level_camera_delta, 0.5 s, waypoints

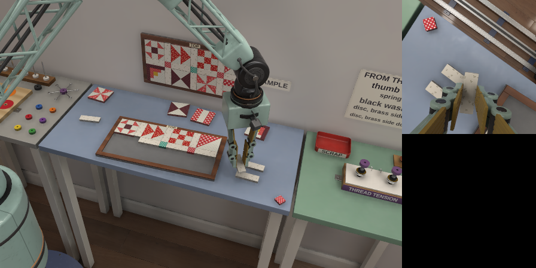R 154 893 883, 3 100 0, -98 2 -17, 24. Base. Camera 972, 2 67 74, 100 -3 0

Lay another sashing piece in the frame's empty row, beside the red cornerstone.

R373503534501537503494 B500500500
